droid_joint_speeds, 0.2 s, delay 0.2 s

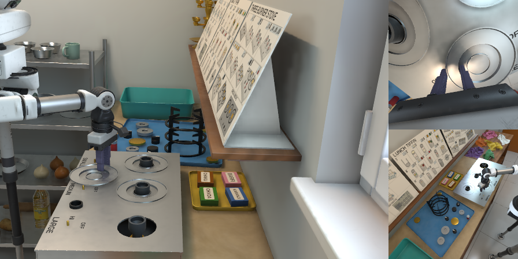R joints 96 100 -83 131 -78 88 -124, 552 -171 82, 0 0 -100, -34 -94 0, 30. Torso joints 580. Base. Camera 767 -1458 667, 5 94 -33, 100 -4 5

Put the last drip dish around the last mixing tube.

[0.01, 0.09, 0.20, -0.08, 0.20, 0.10, -0.05, 1.00, 0.000, 0.000, 0.000, 0.00]
